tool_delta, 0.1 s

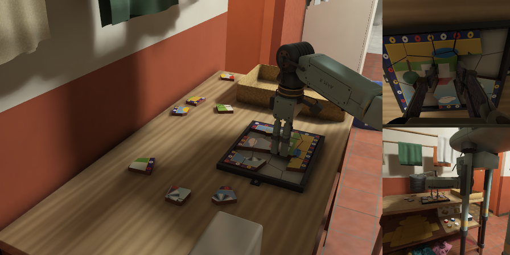R 252 521 890, 0 100 0, -52 0 -85, 43. Base. Camera 560, 0 47 88, 100 0 0

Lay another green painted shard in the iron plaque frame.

R500500500500500500515 B500500500
